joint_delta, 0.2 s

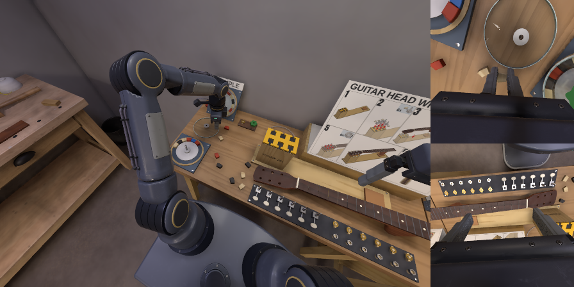R joints -21 -12 -6 98 -21 99 14, 297 -266 323, 0 0 -100, 0 100 0, 110. L joints 11 35 12 91 -32 59 -53, 509 254 61, 1 0 -100, 94 34 1, 17. Torso joints 506. Base. Camera 37 32 649, 51 25 -82, 44 -90 0

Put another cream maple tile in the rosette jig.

R500500500500500500500500 L473454448554534479712483 B500500500
